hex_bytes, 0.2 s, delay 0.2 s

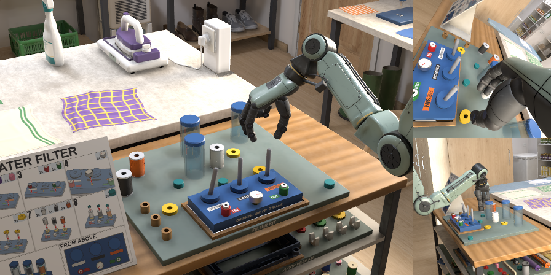R 160 769 1378, -2 100 1, -100 -1 -8, 47, tips 19 23 148, 31 89 150, 9 89 150, -13 48 80. Base. Camera 927, 0 49 87, 100 0 0

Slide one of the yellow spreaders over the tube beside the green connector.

7AF7FF9AC7F380376697D800800800800800800800800800800800800800800800
